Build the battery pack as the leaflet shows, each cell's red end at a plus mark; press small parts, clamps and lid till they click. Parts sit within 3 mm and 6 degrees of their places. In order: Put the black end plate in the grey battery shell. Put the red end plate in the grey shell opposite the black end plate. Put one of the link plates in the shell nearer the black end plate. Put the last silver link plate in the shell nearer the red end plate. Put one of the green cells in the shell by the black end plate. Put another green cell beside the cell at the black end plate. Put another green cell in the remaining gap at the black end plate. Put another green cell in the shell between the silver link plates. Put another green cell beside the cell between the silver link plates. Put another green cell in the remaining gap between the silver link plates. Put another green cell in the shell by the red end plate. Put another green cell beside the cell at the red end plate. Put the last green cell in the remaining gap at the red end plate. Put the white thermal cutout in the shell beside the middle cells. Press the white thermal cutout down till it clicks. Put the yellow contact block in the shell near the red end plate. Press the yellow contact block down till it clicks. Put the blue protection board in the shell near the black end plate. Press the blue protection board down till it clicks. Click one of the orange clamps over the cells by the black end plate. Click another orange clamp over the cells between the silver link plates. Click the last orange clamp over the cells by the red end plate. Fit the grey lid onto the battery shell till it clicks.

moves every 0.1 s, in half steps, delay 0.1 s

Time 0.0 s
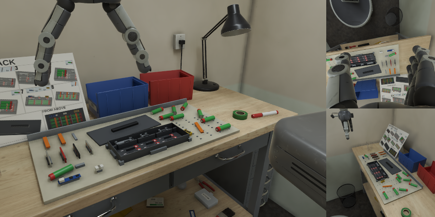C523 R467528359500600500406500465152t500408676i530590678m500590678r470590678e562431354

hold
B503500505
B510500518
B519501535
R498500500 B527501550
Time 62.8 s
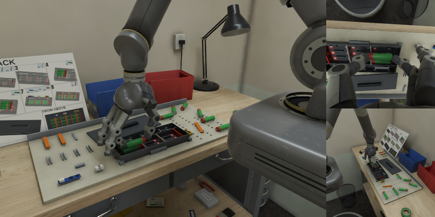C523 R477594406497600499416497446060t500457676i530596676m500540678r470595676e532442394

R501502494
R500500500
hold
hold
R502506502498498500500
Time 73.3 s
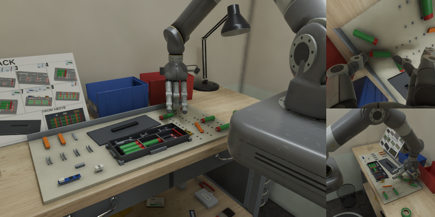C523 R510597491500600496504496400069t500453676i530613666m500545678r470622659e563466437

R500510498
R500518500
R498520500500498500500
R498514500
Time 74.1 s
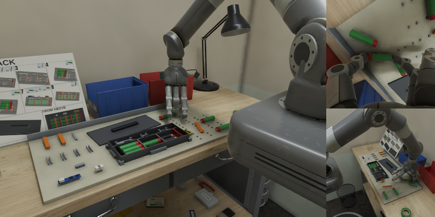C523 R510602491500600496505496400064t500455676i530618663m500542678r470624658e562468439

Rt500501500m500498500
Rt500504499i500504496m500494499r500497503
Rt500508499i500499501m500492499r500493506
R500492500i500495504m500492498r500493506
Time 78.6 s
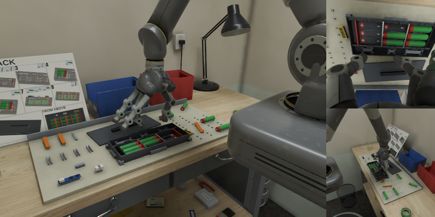C523 R491592440497600498417496444069t500453676i530624657m500545678r470624657e545445409

R536522623500498500500
R536524613
R528520585
R516512553502500498500
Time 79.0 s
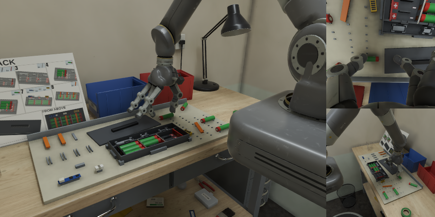C523 R500596469497600496418495443069t500453676i530624657m500545678r470625657e551455425

R507506523
hold
R500498500
R500498500
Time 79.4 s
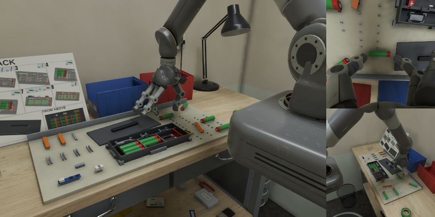C523 R501597474498600497418496443069t500453676i530624657m500545678r470625657e551457427

hold
R498506500
R500512500502500502500
R500516500
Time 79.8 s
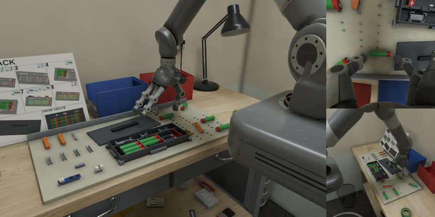C523 R501598474497600497418496443069t500453676i530624657m500545678r470625657e551457427

R500516500
R500514500
R500510500t500504500m500496500
R500506500t500505500m500495500
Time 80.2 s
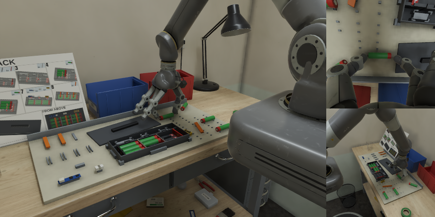C523 R501601474497600498418496443069t500453676i530624657m500545678r470625657e550459428

Rt500505500m500495500
Rt500499500m500495500
Rt500501500m500498500
Rt500505499i500496503m500493499r500497502
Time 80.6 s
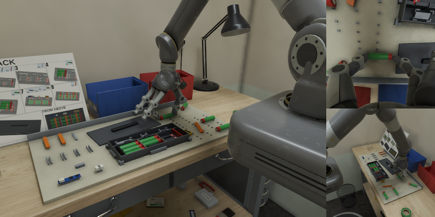C523 R501602474497600498418496443062t500456676i530624657m500541678r470625657e550459428

R500498500t500508499i500493506m500491498r500493506
R500492500t500507499i500492506r500493506
R500482498500502500500t500507499i500492506m500491498r500492506
R500468490500514500500i500492506r500492506
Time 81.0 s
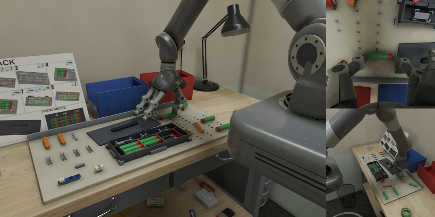C523 R501601474497600498418496443060t500456676i530619662m500540678r470620661e550459428

R497458479500530500500i500492505r500492506
R495456463500554500500i500492505r500492505
R494462448498578500500i500492505m500491499r500492505
R491476442498590498500i500492505r500492505
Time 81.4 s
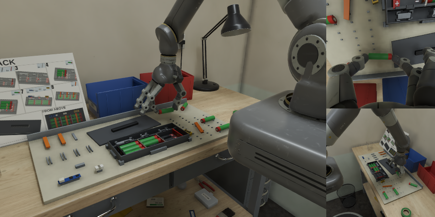C523 R500592468496600499404496472060t500457676i530608669m500540678r470609669e549449418

R489490440498594498500i500492505r500492505
R489498438498596500500i500491504r500493504
R491498438498596500500
R491498438500594500500i500495502
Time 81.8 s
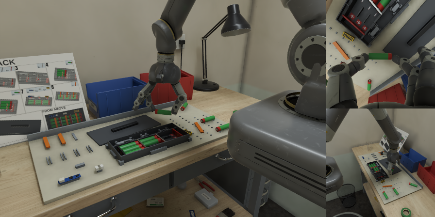C523 R498590454497600501410497544060t500457676i530598675m500540678r470600674e541443405

R491500438500594498500
R491500438498596500500r500498501
R491500438498598500500
R491500438500596498500
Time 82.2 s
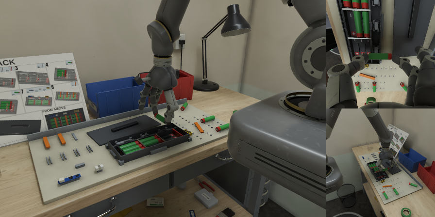C523 R496590441498600502464497593060t500457676i530595676m500540678r470598675e534440393

R489502438500594498500
R489506438500596500500e465500438
R491512440500596500500
R491514442500592500500
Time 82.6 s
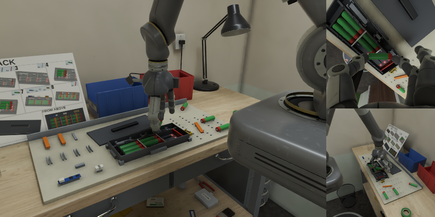C523 R494591427501600503536497593060t500457676i530595676m500540678r470597676e526440379

R492516444498586500500
R494512459500564500500
R496508475500538500500
R498504488500518500500
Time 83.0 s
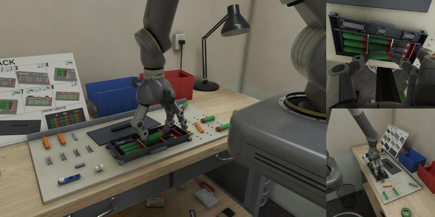C523 R492594416503600502581497559060t500457676i530594676m500540678r470597676e521442371

hold
hold
hold
R500504500500502500500
R500510500500502498500
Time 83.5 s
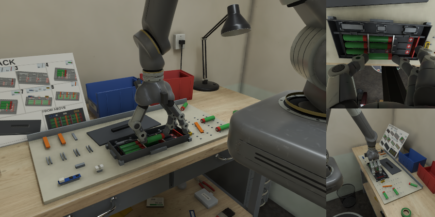C523 R492594416503600502584497555060t500457676i530594676m500540678r470597676e521442371

R500514500
R498514500t500505500m500493499
R500508500t500502500m500498500
R502504500t500499500m500501500
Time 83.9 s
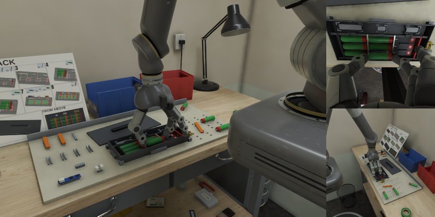C523 R492597415504600502584496554061t500457676i530594676m500541678r470597676e518444371

R500502500500502500500t500498500m500502500
Rt500498500
R500500500i500504498m500502500r500503498
Ri500515492m500501500r500515491
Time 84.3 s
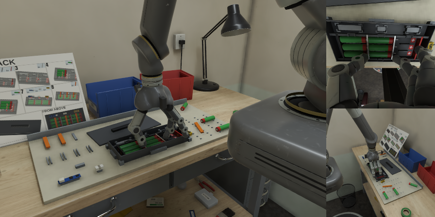C523 R492598416504600502584496553064t500455676i530595676m500542678r470597676e518444371

Ri500517491r500517490
Ri500516490r500516490
Ri500514490r500514489
R500494500i500512491r500511491
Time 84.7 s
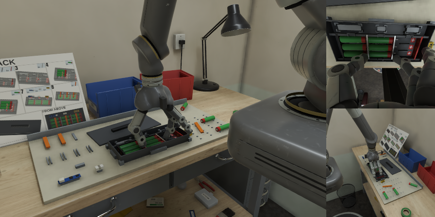C523 R492598415504600502584496553065t500455676i530610668m500543678r470613666e518444371

R502488502t500504500i500511492m500496500r500508493
R512480512500510500500t500512500m500488500
R526472526500524500500t500512500m500488500
R549470550500542500500t500512500m500487500
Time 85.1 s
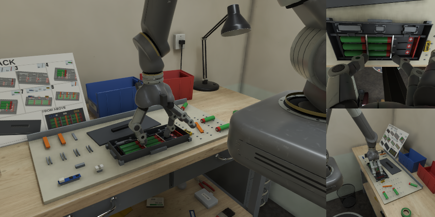C523 R494594417504600502587496548053t500460676i530625657m500537678r470624657e521442371

R568476571500560498500t500512500m500488500
R579486583500570498500t500504499m500494498
R582494585500572498500t500513496i500497503m500481493r500495504
R584500586500572498500t500505500i500499500m500497500r500501500
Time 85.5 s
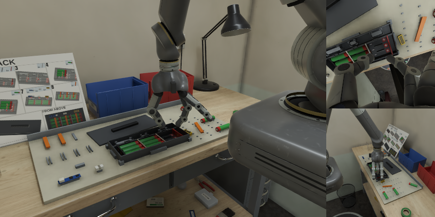C523 R509590433505600500600495504030t500471676i530625657m500524677r470624657e523442377

R582504585501572496500t500509498i500498502m500488497r500498502
R582510585501572496500t500499502i500502498m500506504r500503498
R582518587500572498500t500505499i500499501m500493498r500499501
R583526583500570498500t500498502i500501499m500507503r500501499
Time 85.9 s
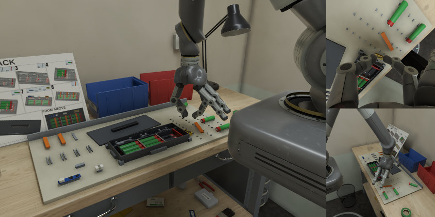C523 R528591452506600496586493450016t500477675i530624657m500517676r470624658e519450391

R575528576500564498500t500498501
R556520557500548498500
R533512535502528500500r500501499
R516506517502514500500m500501500
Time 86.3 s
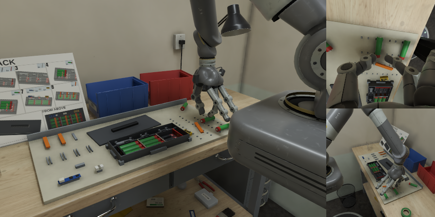C523 R542596467504600493557492418022t500476676i530623659m500521678r470624657e517459404

hold
hold
hold
R500504500
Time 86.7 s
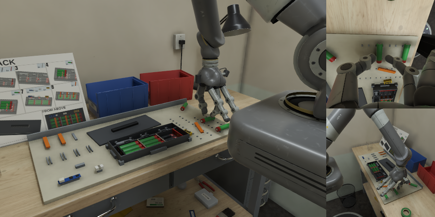C523 R543597468504600493554492416023t500476676i530623658m500522678r470625657e517459405

R500512500
R498518500
R498520500
R500518500
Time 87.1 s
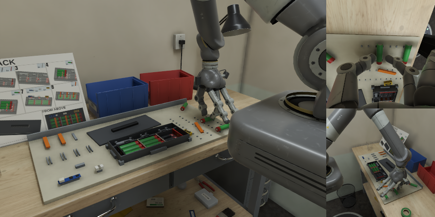C523 R543600468504600494554492416023t500476676i530623658m500522678r470625657e516461407

R500512500t500504500m500495500
R500506500t500505500
Rt500505500m500495500
Rt500505500m500494500
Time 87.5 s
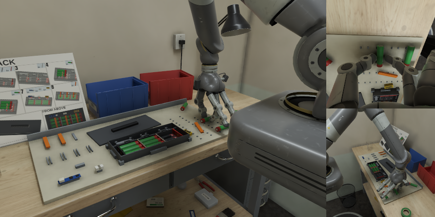C523 R543602468504600494554492416016t500479676i530623658m500518678r470625657e516462407

Rt500501499i500501499m500498499
Rt500503499i500499500m500494498r500497503
R500498498t500504498i500496503m500493497r500493506
R500492498t500505498i500495504
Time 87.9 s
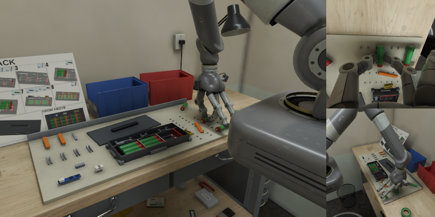C523 R543602468504600494554492416012t500480676i530621661m500516678r470624658e516462407

R500482500500498500500i500497503r500492506
R495468495500486500500i500499501r500492506
R488458488500470500500r500492506
R475458476500444500500i500499500r500492505
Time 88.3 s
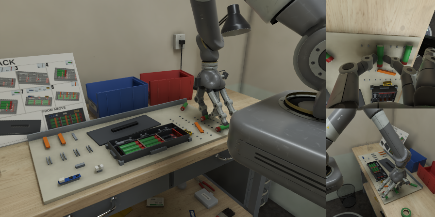C523 R542597467504600494560493421011t500481675i530615665m500515678r470614666e518457403

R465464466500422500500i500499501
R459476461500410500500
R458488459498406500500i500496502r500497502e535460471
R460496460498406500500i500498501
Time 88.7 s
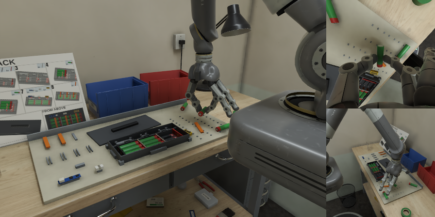C523 R535591461506600498592493461011t500481675i530614666m500515678r470607670e522449396

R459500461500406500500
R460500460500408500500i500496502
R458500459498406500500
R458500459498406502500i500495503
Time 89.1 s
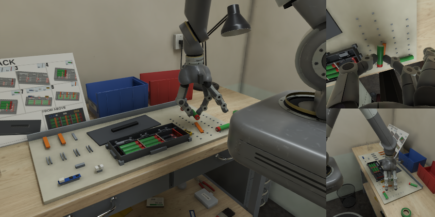C523 R525590451507600503591493541011t500481675i530609669m500515678r470605671e530441390

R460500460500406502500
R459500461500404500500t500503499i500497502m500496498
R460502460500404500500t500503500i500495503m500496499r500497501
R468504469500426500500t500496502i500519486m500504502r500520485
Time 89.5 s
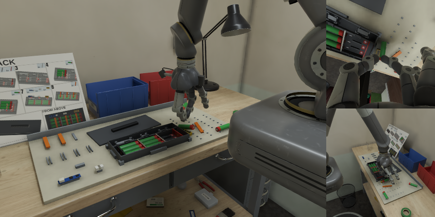C523 R517590443504600506547493588002t500485674i530606671m500510676r470605671e534439388

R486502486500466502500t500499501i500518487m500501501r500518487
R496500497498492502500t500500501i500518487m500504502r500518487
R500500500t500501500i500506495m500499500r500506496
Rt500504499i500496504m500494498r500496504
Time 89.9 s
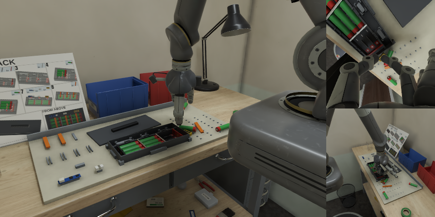C523 R513591439501600507514493599004t500484675i530623658m500511677r470623658e537438388

R500500500500504500500t500493501i500501499m500509501r500501499
R502500502500514500500t500484501m500519502
R505500505500532500500t500476501m500528502
R509500509500556500500t500472500m500529500r500504496
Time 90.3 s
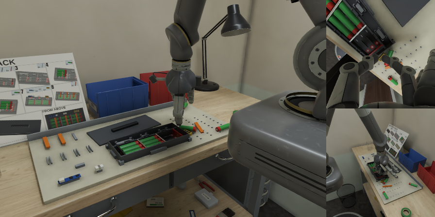C523 R513591439502600506522493597021t500477676i530624658m500521678r470622660e535438388

R512500512500574500500m500520500
R514500514498584502500
R516500515498588502500r500504496
R516500515500588500500
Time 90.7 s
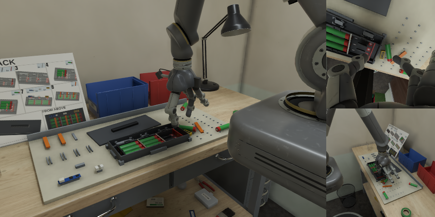C523 R515591441504600504566494575066t500454676i530625657m500544678r470622660e532439387

R514504512500586500500
R514508512500586502500
R516514515500586502500
R516518515500584500500
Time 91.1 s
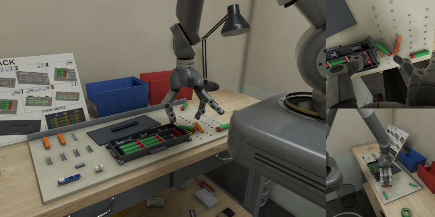C523 R519592444505600500599495516069t500452676i530625657m500545678r470622660e526443386

R512518512502574500500
R509514507502552500500
R507508505500532500500
R504502503500514500500
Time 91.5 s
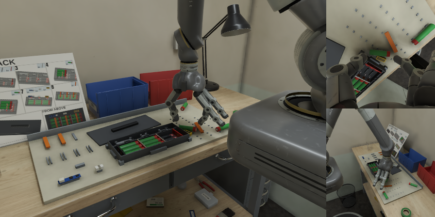C523 R522596447504600498591496459070t500452676i530625657m500545678r470622660e519448388

hold
hold
R500506500
R500514500
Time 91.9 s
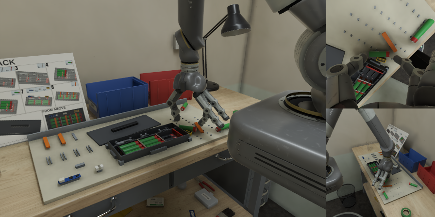C523 R522596447504600498590496456070t500452676i530625657m500545678r470622660e518449388

R500520498
R500520498
R500516500
R500512500t500504500m500496500r500503497
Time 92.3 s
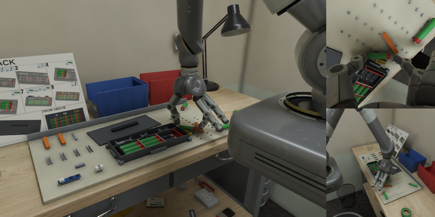C523 R522600447504600498590496456070t500452676i530625657m500545678r470622660e517450390

R500506500t500510500m500495500
Rt500505500m500495500
Rt500498500m500495500
Rt500501499i500499501m500496499
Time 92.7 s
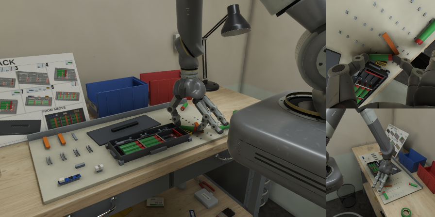C523 R522601447504600498590496456062t500457676i530625657m500542678r470621661e516451391

Rt500505499i500495505m500492498r500501499
Rt500508499i500493506m500492498r500496503
R500490500t500508499i500493506r500493506
R498478498500498502500i500492506r500493505
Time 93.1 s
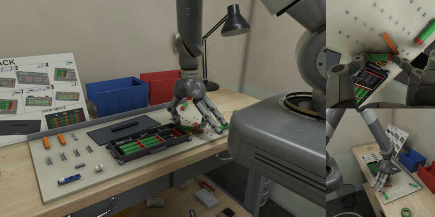C523 R522601447504600498590496456059t500457676i530620661m500539678r470616664e517451390

R491464493500486502500t500507499i500492506m500492499r500495503
R478454487502468502500t500505500i500492506m500493500r500496503
R457464475502442502500t500505500i500492505m500494500r500493504
R440480467501422504500t500499501i500511491m500504501r500512491
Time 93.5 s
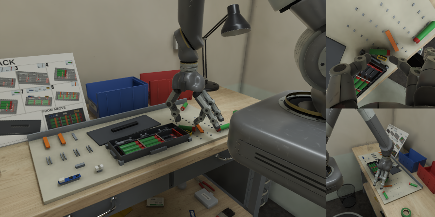C523 R519594445502600499595498468044t500464675i530612667m500531677r470610669e521446386

R459494480499446504500t500497501i500515488r500516487
R487500494498482502500i500514489m500506501
Ri500507494m500503501r500506494
Ri500502498r500505496
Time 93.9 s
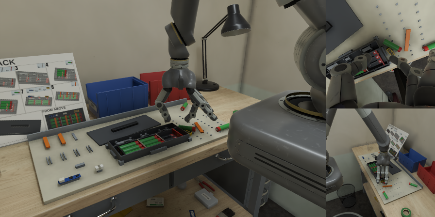C523 R511591441500600500600500505048t500463676i530622659m500534677r470621660e524443383

R500500500500496500500t500494500m500506500
R502500500500484500500t500488500m500512500
R506498503500466500500m500511500
R509496505500442502500
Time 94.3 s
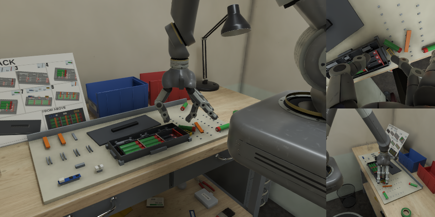C523 R511591441500600500599500515063t500456676i530624657m500542678r470623658e526442385

R511496508500424502500
R513498508498414502500
R511498508498410502500
R511498510498410502500
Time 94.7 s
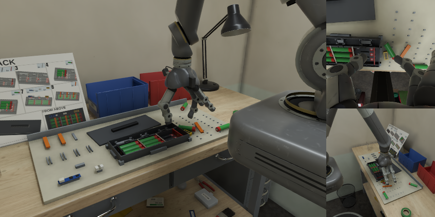C523 R514591443500600499573501568072t500451676i530624657m500547678r470624658e533440391

R513500510498410502500
R513500508498410502500
R513500508498410502500
R513500508496408501500
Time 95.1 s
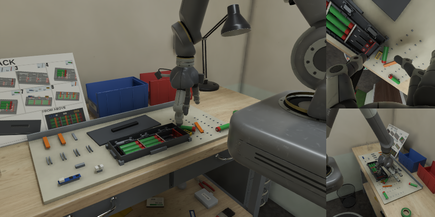C523 R516591444500600497512503599072t500451676i530624657m500547678r470624658e540439397

R511502508496410499500
R511508510498410500500
R511514508498410500500
R513516508498414498500
